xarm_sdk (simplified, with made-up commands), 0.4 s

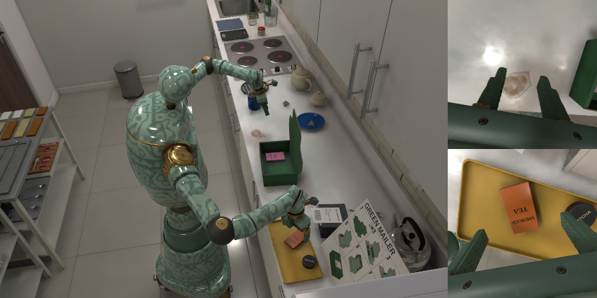R 457 -421 83, 7 4 -100, 51 -86 0, 101. L 509 290 157, 27 -4 -96, -13 -99 0, 44. Base. Camera 161 -1229 1273, 5 75 -66, 99 -14 -8
right.set_servo_cartesian([457.5, -420.6, 83.4, 180.0, -4.7, 30.3])
right.set_gripper_position(783)
left.set_servo_cartesian([509.0, 290.3, 157.0, 179.8, -15.5, -7.2])
left.set_gripper_position(339)
base.move(0.0, 0.0, 0.0)

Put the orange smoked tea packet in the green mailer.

right.set_servo_cartesian([464.6, -415.4, 35.9, 180.0, -4.8, 31.9])
right.set_gripper_position(497)
left.set_servo_cartesian([509.1, 290.5, 156.9, 179.8, -15.5, -7.2])
base.move(0.0, -0.1, 0.0)
